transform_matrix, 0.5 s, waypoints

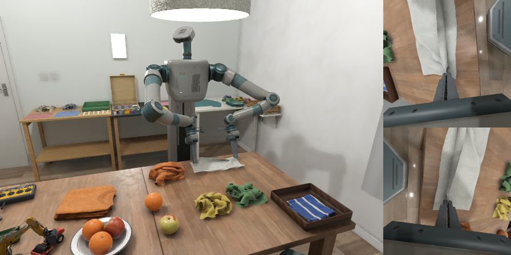R 416 -48 25, 47 1 -88, 88 1 47, 4. L 424 239 25, 46 1 -89, -89 -1 -46, 3. Base. Camera 1727 -461 712, -91 27 -32, 28 96 0
right matrix: -0.012 0.884 0.467 0.416 1.000 0.009 0.007 -0.048 0.002 0.467 -0.884 0.025; gripper: 0.004
left matrix: 0.010 -0.886 0.464 0.424 -1.000 -0.007 0.007 0.239 -0.003 -0.464 -0.886 0.025; gripper: 0.003
base: 0.000 0.000 0.000

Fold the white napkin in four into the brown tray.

right matrix: -0.012 0.935 0.356 0.418 1.000 0.013 -0.001 -0.049 -0.006 0.356 -0.935 0.026; gripper: 0.035
left matrix: 0.009 -0.979 0.206 0.433 -1.000 -0.008 0.005 0.235 -0.003 -0.206 -0.979 0.028; gripper: 0.053
